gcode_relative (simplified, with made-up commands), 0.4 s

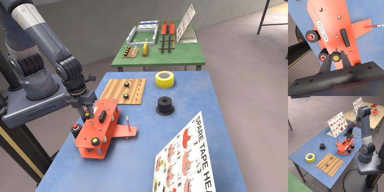R 197 -323 145, 0 0 -100, 71 -70 0, 31. Base. Camera 159 -918 625, 38 70 -61, 84 -53 -9

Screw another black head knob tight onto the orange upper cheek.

G91 G1 X0.5 Y1.2 Z-25.6 A0.0 B0.0 C0.0 S0.2
